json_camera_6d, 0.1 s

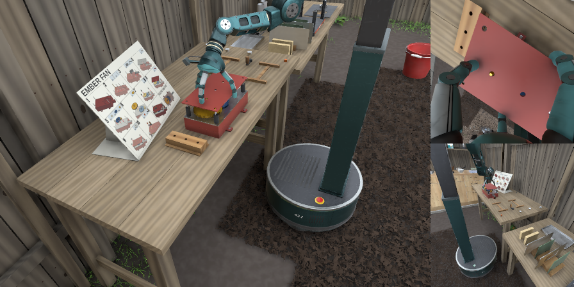R -21 -184 1155, -6 89 45, 47 -37 80, 145, tips 0 -57 157, 81 46 146, -81 47 146. Base. Camera 1543, -6 -77 -64
{"arm": {"position": [-0.021, -0.184, 1.155], "rotation": [-0.880, -0.262, 0.396, 0.470, -0.369, 0.802], "gripper": 0.145, "thumb": [0.000, -0.057, 0.157], "index": [0.081, 0.046, 0.146], "middle": [-0.081, 0.047, 0.146]}, "base": [0.000, 0.000, 0.000]}

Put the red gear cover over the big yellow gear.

{"arm": {"position": [-0.019, -0.184, 1.155], "rotation": [-0.880, -0.258, 0.398, 0.471, -0.371, 0.801], "gripper": 0.131, "thumb": [0.000, -0.057, 0.157], "index": [0.044, 0.026, 0.155], "middle": [-0.045, 0.026, 0.155]}, "base": [0.000, 0.000, 0.000]}
